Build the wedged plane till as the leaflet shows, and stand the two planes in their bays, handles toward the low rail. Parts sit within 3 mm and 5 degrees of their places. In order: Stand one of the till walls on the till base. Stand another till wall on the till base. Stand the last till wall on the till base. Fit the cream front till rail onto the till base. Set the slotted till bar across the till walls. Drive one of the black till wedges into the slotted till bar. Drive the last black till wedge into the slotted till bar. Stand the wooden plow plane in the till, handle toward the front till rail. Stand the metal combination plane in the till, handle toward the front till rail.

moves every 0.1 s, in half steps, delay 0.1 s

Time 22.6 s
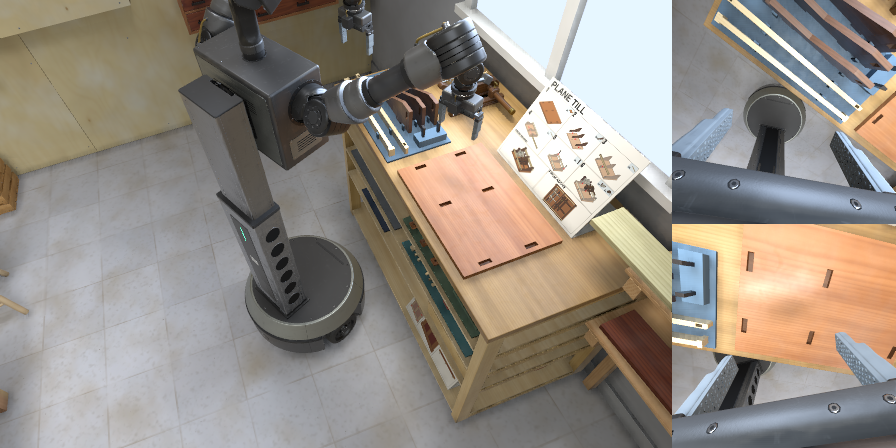C552 R569743521500600500569500428110e548641471 L497723611500600500569500427110e436623619

hold
R500494500 L500494500
R500482500e500482500 L500482500e500482500
R498466500e502466500 L498466500e500464500
R498452500e500454500 L498454500e500454500
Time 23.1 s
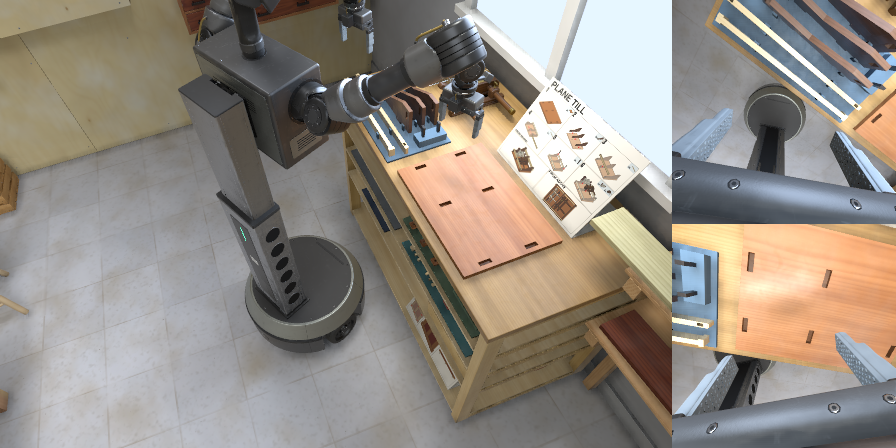C552 R569740521500600500569500428110e548640470 L497720611500600500569500427110e436621618

R498446500e496452500 L498446500e496454498
R500450500e496454500 L500448500e496456498
R500458500e500458500 L500456500e498460500
R500462500e502460500 L500462500e502460502
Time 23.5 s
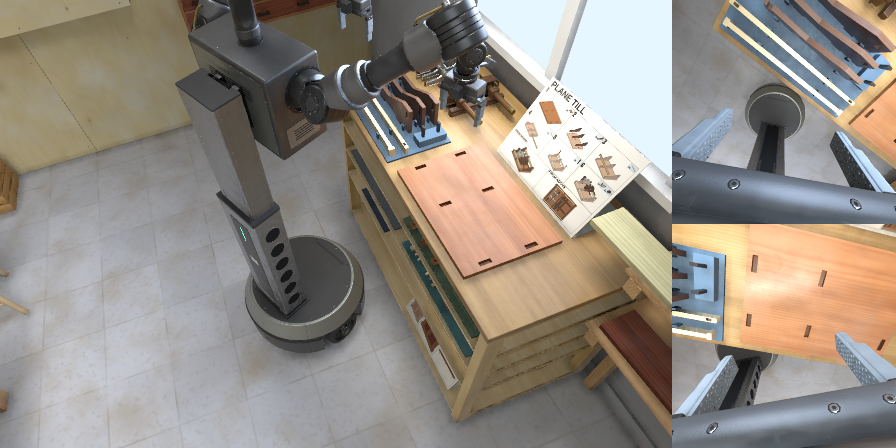C552 R569729521500600500569500428110e548630470 L497709611500600500569500427110e436611618

R500460500e502458500 L500462500e502458500
R500464500e504462502 L500466500e504460500
R500478500e506472503 L500478500e506472503
hold
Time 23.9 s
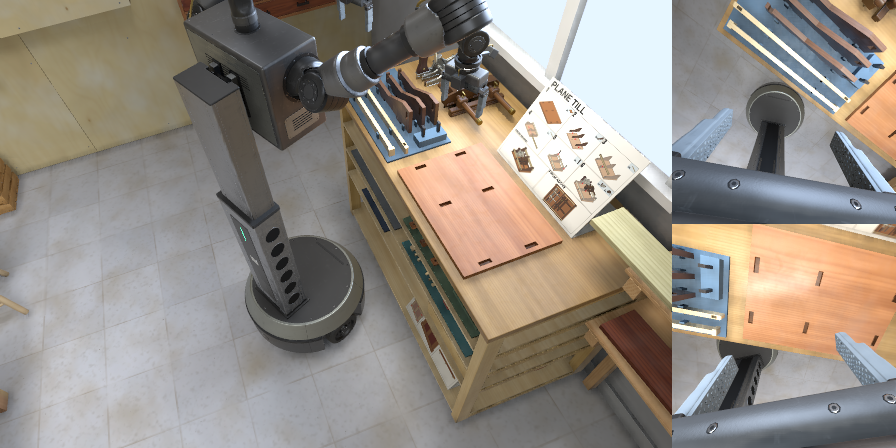C552 R569721521500600500569500428110e548620471 L497701611500600500569500427110e436601619

hold
hold
hold
hold
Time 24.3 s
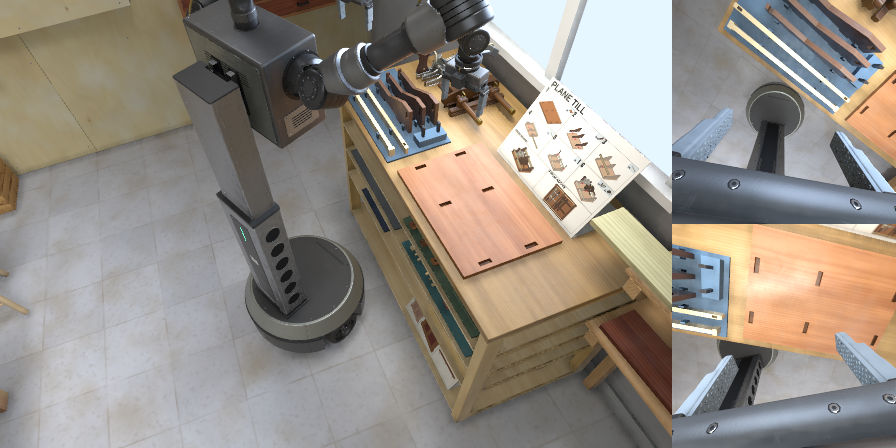C552 R569721521500600500569500428110e548620471 L497701611500600500569500427110e437601619

B500500499
B500500495
B500500489
B500500483
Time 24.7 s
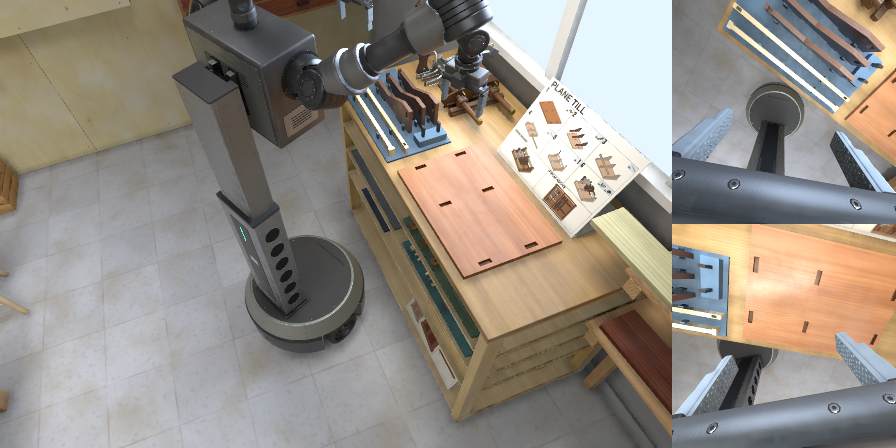C552 R569721520500600500568500427110e548620470 L498701611500600500568500427110e437601619

B500500477
R498500496 B500500471
B500500466
B500500460
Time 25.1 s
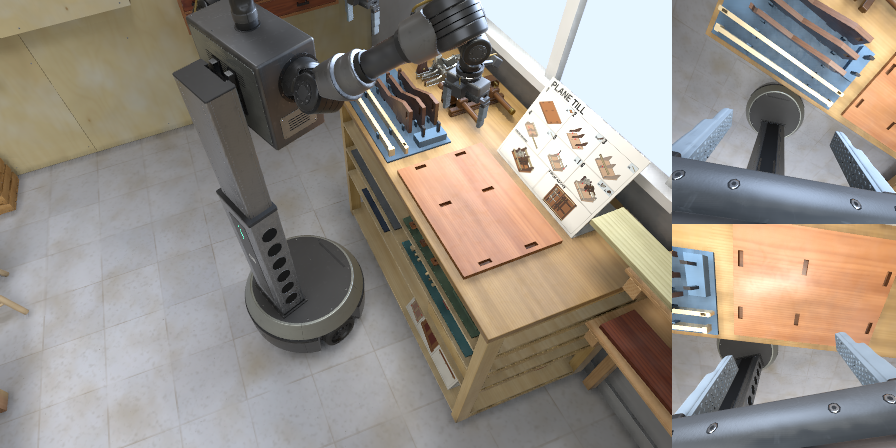C552 R568721509500600500563500422110e544620461 L504701604500600500562500422110e443601617

B500500455
B500500450
L500498498 B500500446
B500500441
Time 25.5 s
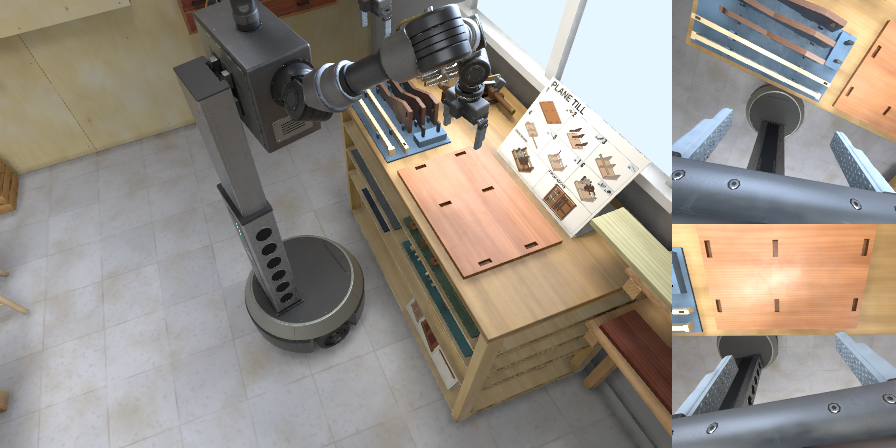C552 R563721488500600500551500414110e534620445 L513701591500600500551500414110e454601613

R498498498 B500500437
R498498498 B500500432
B500500429
L500500498 B500500427
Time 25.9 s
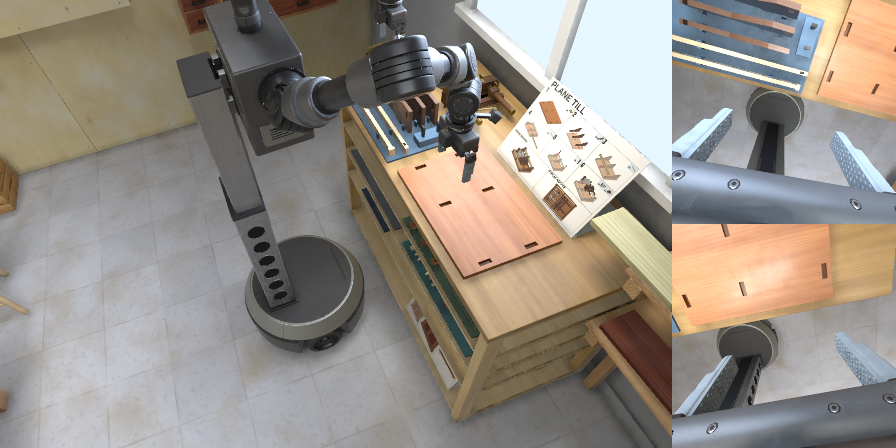C552 R550721456500600500531500405110e510620419 L525701568500600500531500405110e474601601

B500500423
B500500421
R498500500 B500500418
B500500417
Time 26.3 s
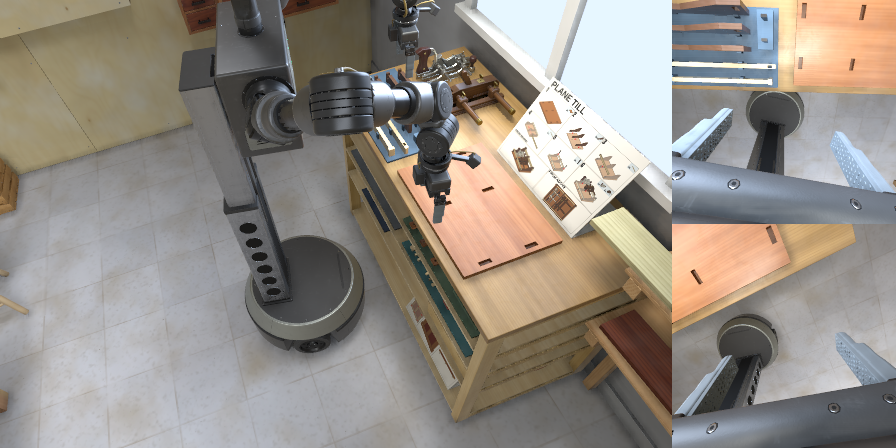C552 R529721427500600500507500400110e481620400 L532701542500600500507500400110e489601586

B500500415
B500500416
B500500416
B500500414
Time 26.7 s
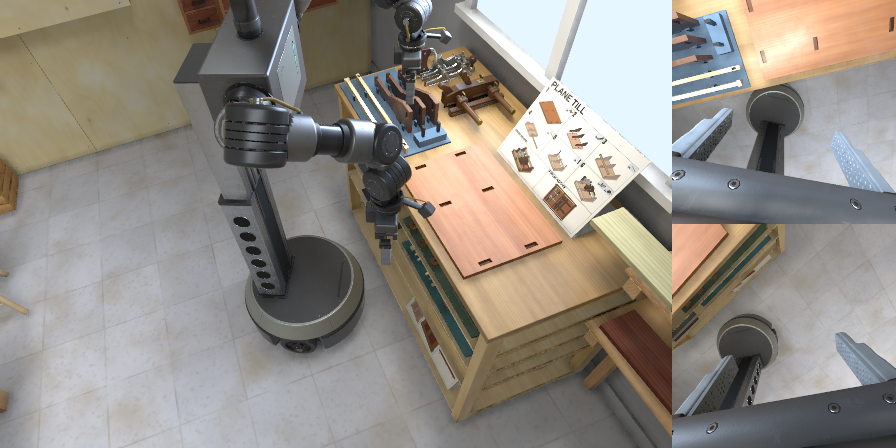C552 R503721404500600500485500401110e455620391 L531701515500600500484500401110e499601571

B500500415
B500500416
B500500416
B500500418
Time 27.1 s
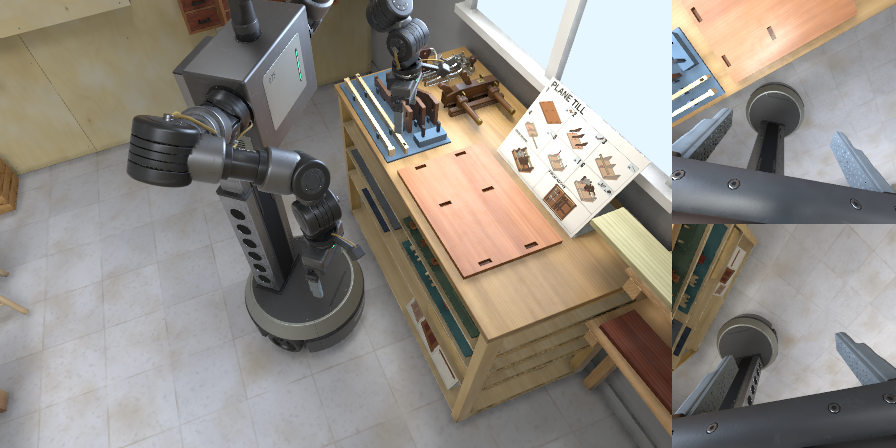C552 R464721385500600500457500410110e409620386 L523701483500600500457500410110e508601543

B500500422
B500500424
B500500426
B500500429
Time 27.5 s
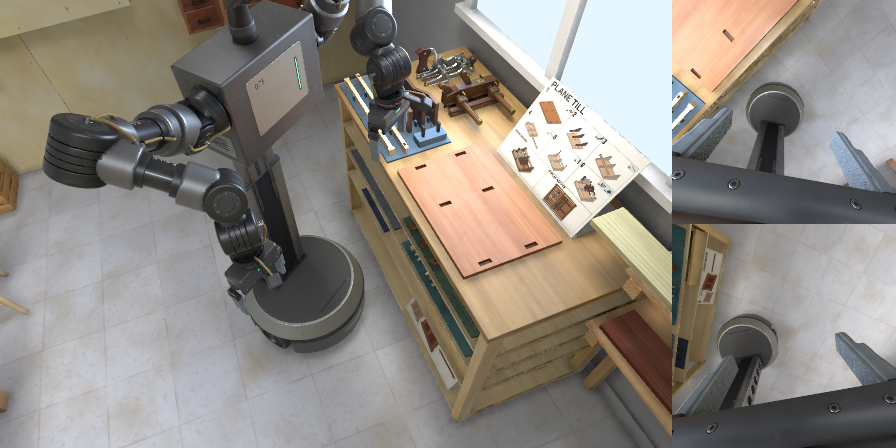C552 R430721378500600500437500422110e376620392 L509701460500600500437500422110e509601522

B500500433
L500500502 B500500437
B500500442
B500500446
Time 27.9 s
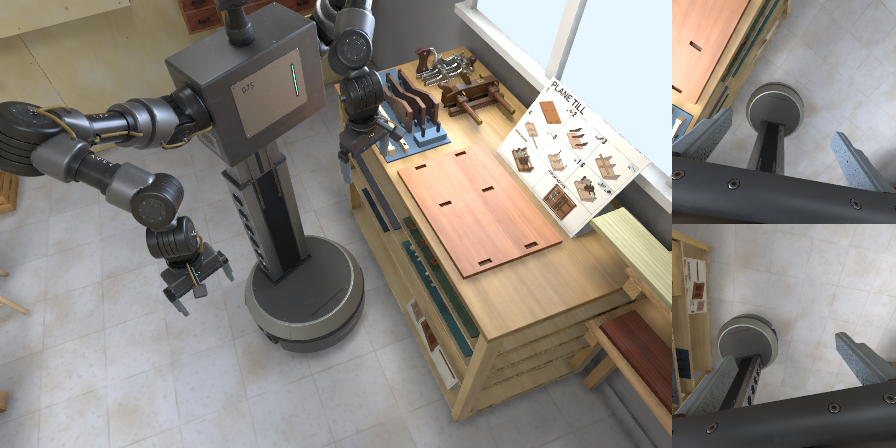C552 R403721378500600500425500434110e356620399 L496701446500600500425500434110e507601508

R504498502 B500500451
B500500455
B500500461
L502500502 B500500467
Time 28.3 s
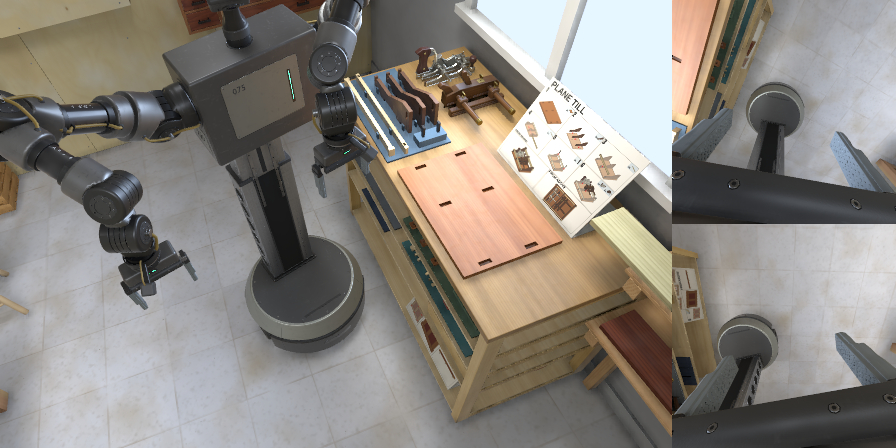C552 R382721382500600500416500446110e337619410 L483701435500600500416500446110e503601495

R502500500 B500500472
B500500478
B500500484
R504498498 B500500490
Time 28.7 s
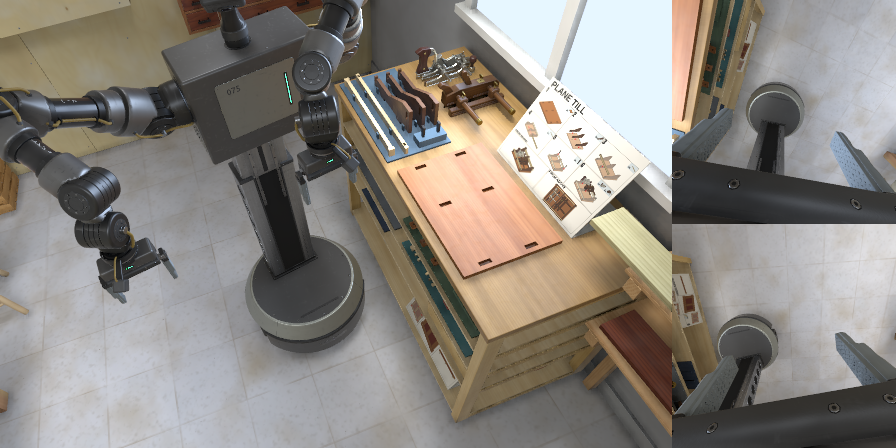C552 R370721385500600500412500452110e327620418 L476701431500600500412500453110e499601488

hold
R502500500 B505500499
B514500500
L504500496 B525500500
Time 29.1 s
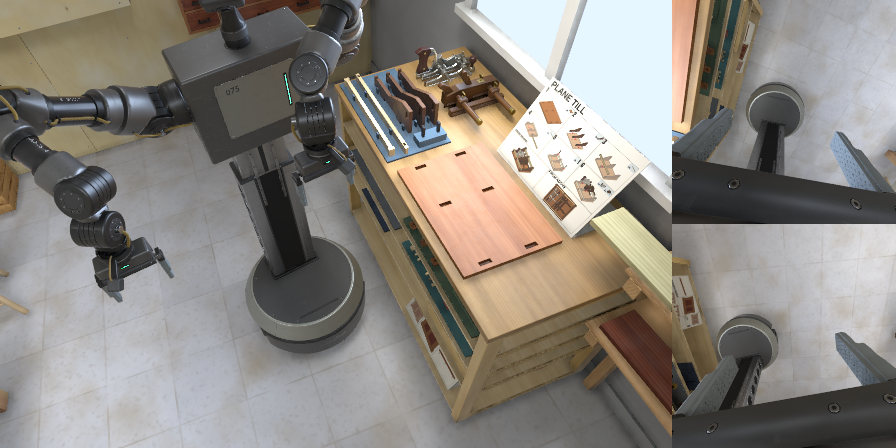C552 R369720384500600499411500454110e327619417 L475700429500600500411500454110e500601484

B535500500
B543500500
B552500500
B559500500
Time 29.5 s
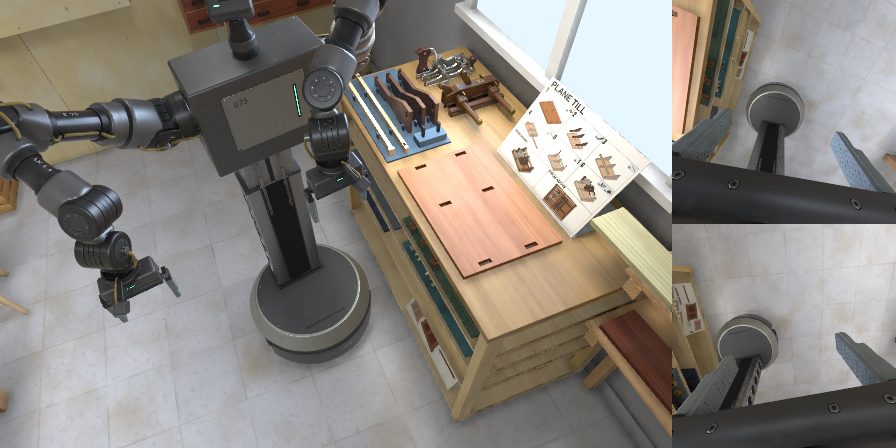C552 R377721370500600500411500454110e332619406 L483701414500600500411500454110e505601473

B563500499
B565500499
B568500499
B567500499
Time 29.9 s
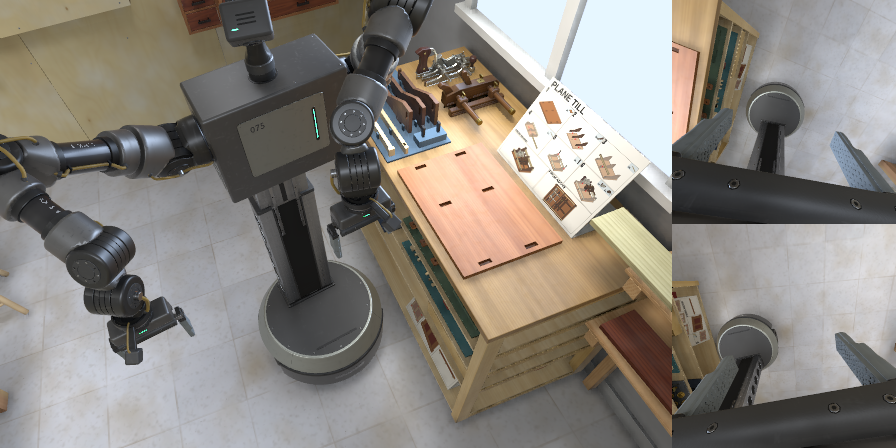C552 R389721346500600500411500454110e344619382 L495701390500600500411500454110e518601449

B565500499
B559500499
B554500499
B547500500
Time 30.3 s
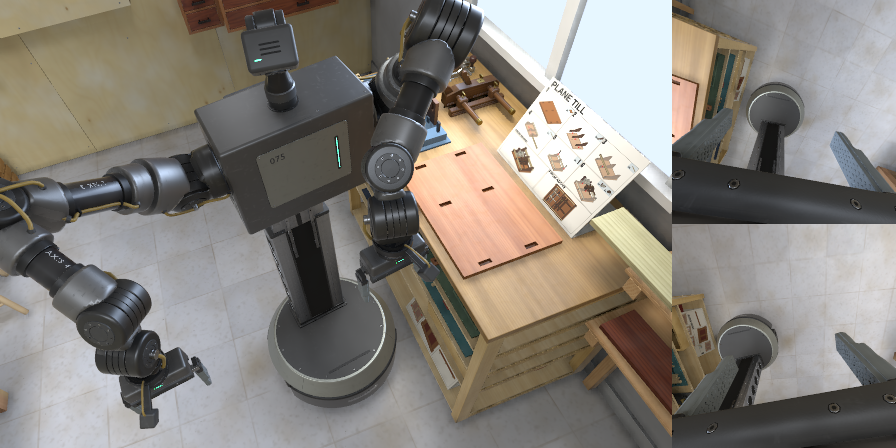C552 R402721320500600500411500454110e357619358 L508701364500600500411500454110e530601424

B538500500
B529500500
L497498506 B517500500
B507500500
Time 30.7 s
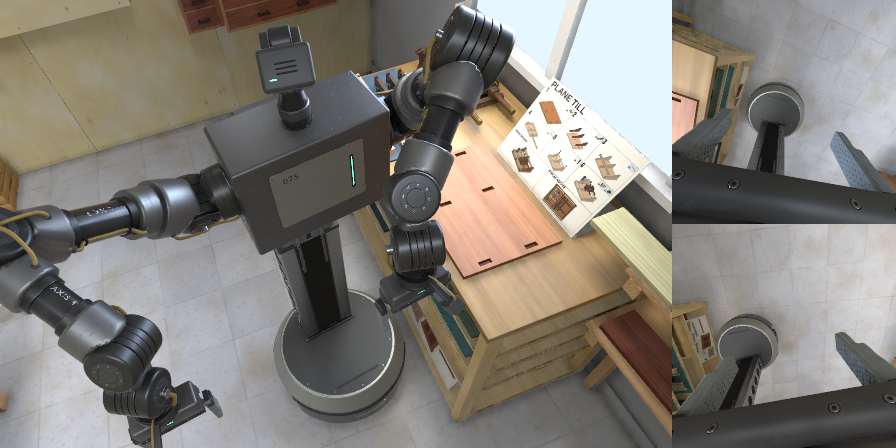C552 R409721307500600500411500454110e365619342 L515701350500600500411500454110e538601408

B501500506
B499500516
B499500528
R506500497 L508502499 B500500539
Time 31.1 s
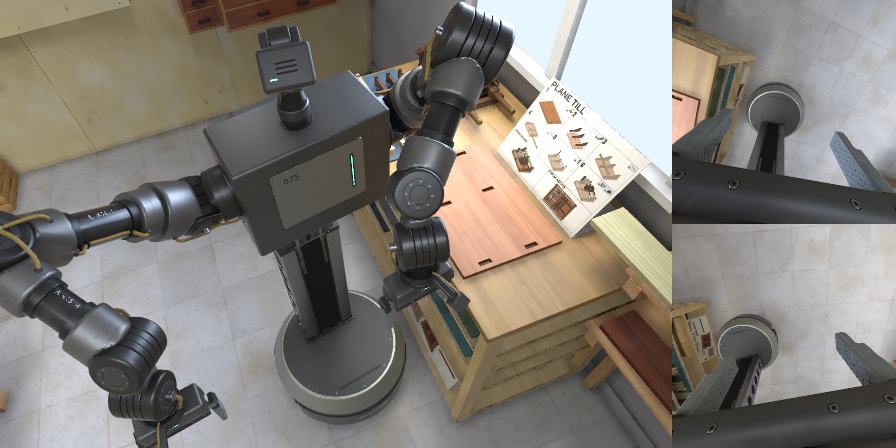C552 R412720306500600500413500451110e368619339 L517700353500600500412500452110e540601408

B500500549
R508500497 B500500558
B500500565
B500500570
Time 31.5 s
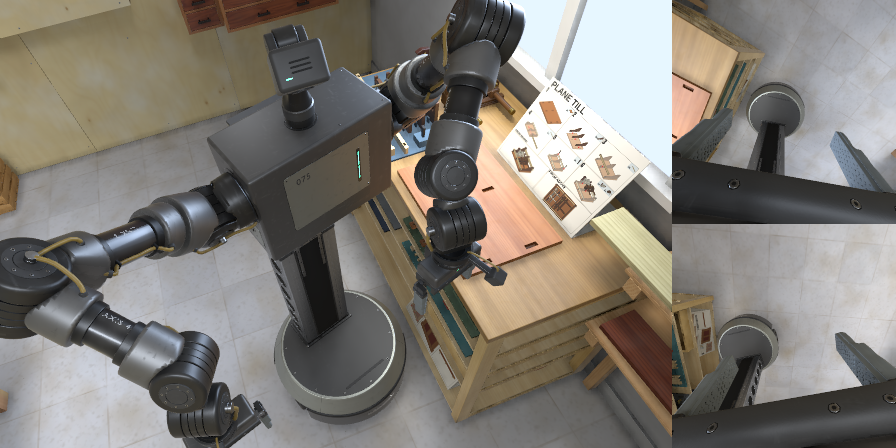C552 R441721299500600500423500436110e391619323 L535701365500600500423500436110e547601425

B500500574
B500500577
R502500500 L502500500 B500500579
B500500577
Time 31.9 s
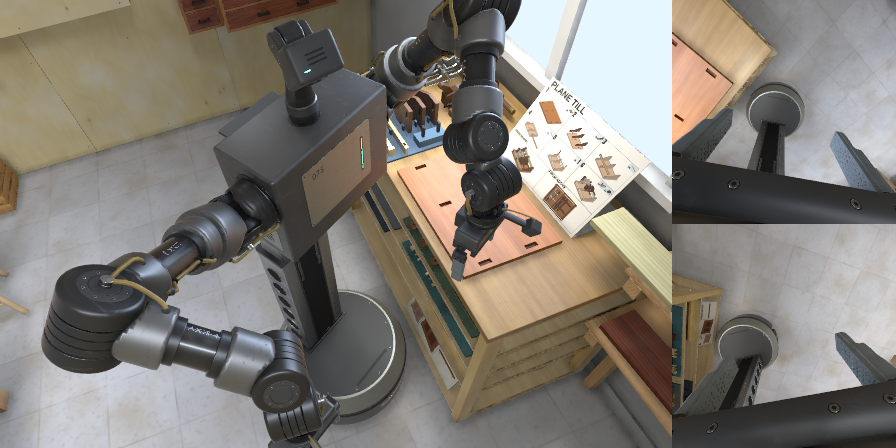C552 R471721299500600500437500422110e414619314 L550701382500600500437500422110e550601441

B500500575
B500500569
B500500564
B500500556
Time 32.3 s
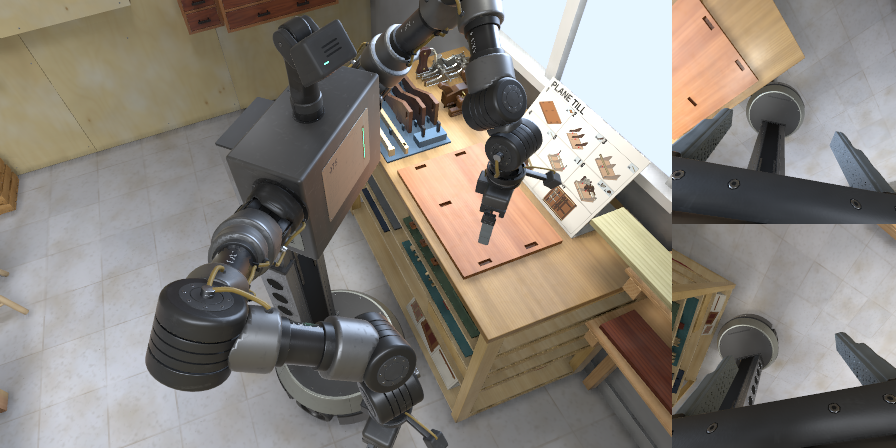C552 R504721306500600500456500410110e446619308 L563701404500600500456500410110e549601461

L498500498 B500500546
B500500536
R496500498 B500500525
B500500514
